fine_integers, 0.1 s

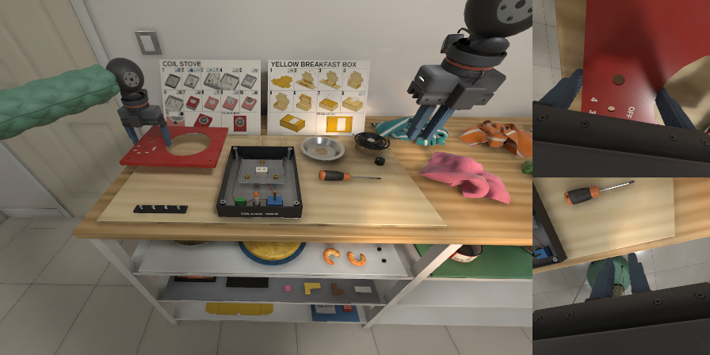R 528 -301 265, 14 0 -99, 0 -100 0, 21. L 755 397 95, 0 1 -100, -2 -100 -1, 100. Base. Camera 145 2 476, 75 1 -66, 2 -100 0
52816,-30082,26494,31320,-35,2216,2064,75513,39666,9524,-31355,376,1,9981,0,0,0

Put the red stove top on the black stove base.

52827,-30079,26481,31322,-35,2211,2064,73256,37279,11867,-31395,-1817,18,8979,2,-4,3
